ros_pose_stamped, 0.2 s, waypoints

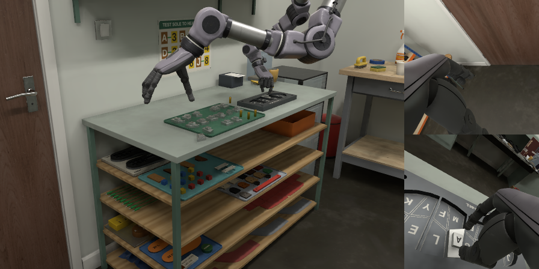R 99 -562 910, 0 -2 -100, -52 85 -1, 15, tips 15 26 124, 22 68 126, 5 44 65, -12 42 58, -27 39 53. L 592 425 1133, 0 0 -100, -100 0 0, 96, tips 15 12 123, 26 -105 124, 5 -106 125, -16 -106 122, -40 -102 103. Base. Camera 559 1398 1389, -5 -94 -35, -100 5 1
right_pose: {position: {x: 0.0992, y: -0.5616, z: 0.9099}, orientation: {x: 0.269, y: -0.963, z: 0.008, w: 0.002}}
right_gripper: {position: 0.0147}
right_thumb: {thumb_x: 0.0149, thumb_y: 0.0260, thumb_z: 0.1244}
right_index: {index_x: 0.0223, index_y: 0.0677, index_z: 0.1263}
right_middle: {middle_x: 0.0050, middle_y: 0.0438, middle_z: 0.0650}
right_ring: {ring_x: -0.0116, ring_y: 0.0419, ring_z: 0.0580}
right_little: {little_x: -0.0274, little_y: 0.0389, little_z: 0.0528}
left_pose: {position: {x: 0.5924, y: 0.4245, z: 1.1327}, orientation: {x: 0.707, y: -0.707, z: 0.000, w: 0.000}}
left_gripper: {position: 0.0960}
left_thumb: {thumb_x: 0.0150, thumb_y: 0.0120, thumb_z: 0.1231}
left_index: {index_x: 0.0259, index_y: -0.1054, index_z: 0.1244}
left_middle: {middle_x: 0.0050, middle_y: -0.1062, middle_z: 0.1253}
left_ring: {ring_x: -0.0161, ring_y: -0.1063, ring_z: 0.1217}
left_little: {little_x: -0.0397, little_y: -0.1020, little_z: 0.1032}
base: {forward: 0.0000, left: 0.0000, turn_left: 0.000}

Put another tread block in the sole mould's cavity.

right_pose: {position: {x: 0.1155, y: -0.5328, z: 0.9280}, orientation: {x: 0.269, y: -0.963, z: 0.006, w: 0.001}}
right_gripper: {position: 0.0144}
right_index: {index_x: 0.0224, index_y: 0.0665, index_z: 0.1259}
right_middle: {middle_x: 0.0050, middle_y: 0.0438, middle_z: 0.0710}
right_ring: {ring_x: -0.0116, ring_y: 0.0409, ring_z: 0.0640}
right_little: {little_x: -0.0274, little_y: 0.0379, little_z: 0.0578}
left_pose: {position: {x: 0.5925, y: 0.4247, z: 1.1329}, orientation: {x: 0.707, y: -0.707, z: 0.000, w: 0.000}}
